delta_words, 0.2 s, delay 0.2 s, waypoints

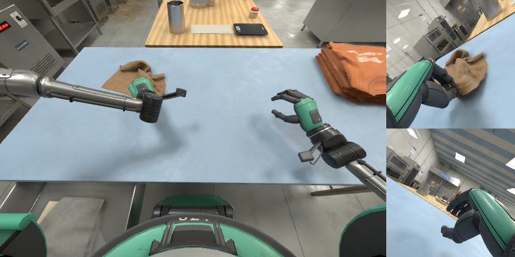R 301 356 317, -33 57 75, -17 -82 55, 33, tips 15 23 124, 21 71 126, 4 71 126, -13 72 122, -28 74 109. L -185 382 396, -23 87 43, 41 49 -77, 0, tips 16 -43 122, 20 -57 125, 4 -57 124, -13 -53 122, -27 -55 109. Base. Head 0 48. Camera 1228, 0 85 52, 100 0 0

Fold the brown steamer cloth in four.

R away 1 tipaway 0 open 1t500500500i500500500m500500500r500499500l500500500 L right 15 near 12 tipaway 1 cw 2 tipleft 1t500492497i500508497m500501499r500499500l500500500 E497498
